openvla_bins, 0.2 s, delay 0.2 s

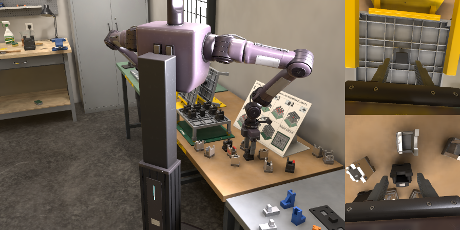R 383 168 1697, 1 92 40, 21 39 -90, 60. L 36 -216 2253, 83 31 47, -34 -38 86, 50. Base. Camera 906, -2 -91 -41

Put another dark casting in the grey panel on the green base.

128 135 131 128 128 128 139 128 128 128 128 128 128 115 128 128 128
